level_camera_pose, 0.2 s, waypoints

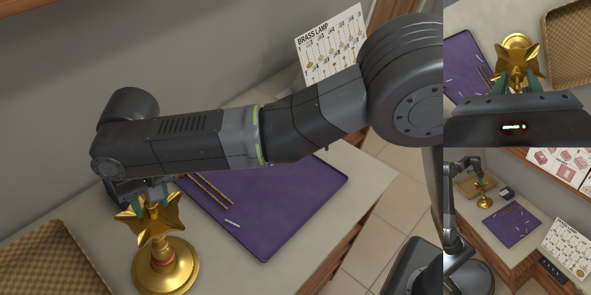R -130 564 385, 0 100 0, -86 0 -51, 41. Base. Camera 835, 1 72 69, 100 -1 0
R467641346500600500414500449041 B500500500

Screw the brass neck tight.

R468641346500600500448500414041
